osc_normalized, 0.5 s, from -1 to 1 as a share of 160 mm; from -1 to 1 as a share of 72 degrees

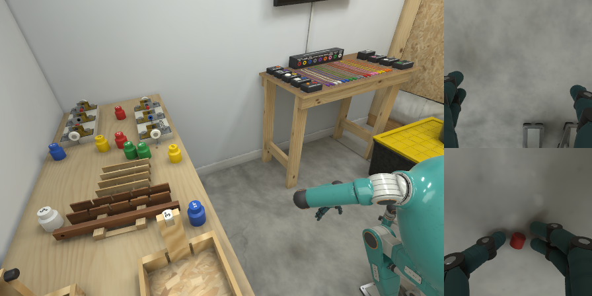R 380 -209 24, 0 0 -100, -74 68 0, 29, tips 0 -24 145, 12 23 147, -12 23 147. L 423 192 265, 1 1 -100, 0 -100 -1, 126, tips 0 74 146, 12 -74 147, -12 -74 147. Base. Camera -367 912 1443, 81 -11 -57, -18 -98 -7

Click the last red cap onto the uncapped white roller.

[-0.002, -0.004, -0.050, 0.000, 0.000, 0.000, 0.54, 0.000, 0.000, 0.000, 0.000, 0.000, 0.000, 0.000, 0.000, 0.000, 0.000, 0.000, 0.000, 0.000, 0.000, 0.000, -1.00, 0.000, 0.000, 0.000, 0.000, 0.000, 0.000, 0.000, 0.000, 0.000, 0.000, 0.000, 0.000]
